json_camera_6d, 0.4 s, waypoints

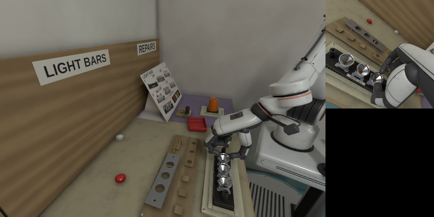R 223 177 565, 1 90 44, -95 -13 29, 16, tips 24 39 155, 25 91 156, 9 62 96, -14 59 85, -30 57 77. Base. Camera 471, 0 -89 -45
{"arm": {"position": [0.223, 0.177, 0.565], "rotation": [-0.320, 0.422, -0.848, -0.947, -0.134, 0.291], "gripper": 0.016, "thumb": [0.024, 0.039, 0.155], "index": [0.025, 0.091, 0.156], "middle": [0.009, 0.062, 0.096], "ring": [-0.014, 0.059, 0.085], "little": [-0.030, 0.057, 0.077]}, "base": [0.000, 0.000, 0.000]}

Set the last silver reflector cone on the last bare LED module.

{"arm": {"position": [0.223, 0.177, 0.565], "rotation": [-0.321, 0.421, -0.848, -0.947, -0.134, 0.292], "gripper": 0.018, "thumb": [0.024, 0.037, 0.155], "index": [0.024, 0.092, 0.156], "middle": [0.009, 0.062, 0.096], "ring": [-0.014, 0.059, 0.086], "little": [-0.031, 0.057, 0.076]}, "base": [0.000, 0.000, 0.000]}
